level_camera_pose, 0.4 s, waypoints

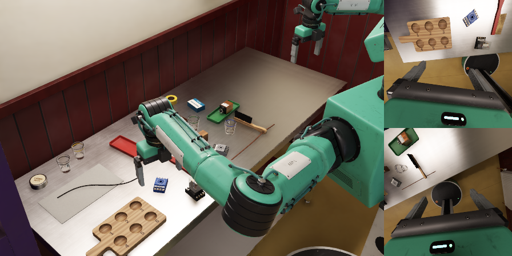R 425 723 1415, 0 100 0, 85 0 53, 110. L -93 812 867, 0 100 0, 85 0 53, 110. Base. Camera 1038, 0 60 80, 100 0 0
R606681604500600500585500553110 L477703467500600500585500553110 B500500500

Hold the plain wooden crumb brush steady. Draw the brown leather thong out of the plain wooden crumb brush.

R603686603500600500583500555059 L485707477500600500591500540062
